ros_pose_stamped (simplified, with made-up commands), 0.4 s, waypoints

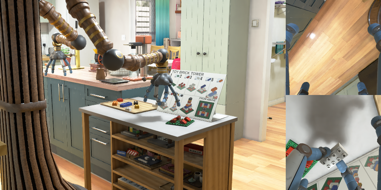R 601 -397 96, 0 0 -100, 96 29 0, 25, tips 0 -22 178, 116 0 177, 0 23 178, -115 0 177. L 454 674 187, 0 0 -100, 0 -100 0, 195, tips 0 110 179, 110 0 179, 0 -110 179, -110 0 179. Base. Camera -770 -1884 529, 62 76 -19, 77 -64 0
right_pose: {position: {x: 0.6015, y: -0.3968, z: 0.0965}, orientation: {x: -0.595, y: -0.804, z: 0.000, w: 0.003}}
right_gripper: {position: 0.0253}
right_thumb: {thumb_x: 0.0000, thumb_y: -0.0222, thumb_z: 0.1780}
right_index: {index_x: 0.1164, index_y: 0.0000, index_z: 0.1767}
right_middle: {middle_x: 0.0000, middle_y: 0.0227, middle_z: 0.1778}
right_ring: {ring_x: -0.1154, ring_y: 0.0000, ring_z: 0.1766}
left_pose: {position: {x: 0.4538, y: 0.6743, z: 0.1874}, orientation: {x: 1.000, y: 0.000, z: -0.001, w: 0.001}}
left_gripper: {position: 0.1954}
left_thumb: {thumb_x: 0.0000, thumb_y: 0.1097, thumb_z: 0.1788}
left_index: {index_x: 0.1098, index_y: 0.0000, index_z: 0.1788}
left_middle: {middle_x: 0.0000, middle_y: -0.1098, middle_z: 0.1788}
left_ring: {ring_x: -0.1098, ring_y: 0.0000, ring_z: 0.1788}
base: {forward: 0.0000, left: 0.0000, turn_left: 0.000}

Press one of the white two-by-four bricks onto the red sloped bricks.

right_pose: {position: {x: 0.6228, y: -0.5060, z: 0.0924}, orientation: {x: -0.571, y: -0.821, z: 0.001, w: -0.002}}
right_gripper: {position: 0.0104}
right_thumb: {thumb_x: 0.0000, thumb_y: -0.0057, thumb_z: 0.1684}
right_index: {index_x: 0.1165, index_y: 0.0000, index_z: 0.1767}
right_middle: {middle_x: -0.0001, middle_y: -0.0023, middle_z: 0.1629}
right_ring: {ring_x: -0.1155, ring_y: 0.0000, ring_z: 0.1765}
left_pose: {position: {x: 0.4539, y: 0.6739, z: 0.1877}, orientation: {x: 1.000, y: 0.000, z: -0.001, w: 0.000}}
base: {forward: 0.0000, left: 0.0002, turn_left: 0.000}
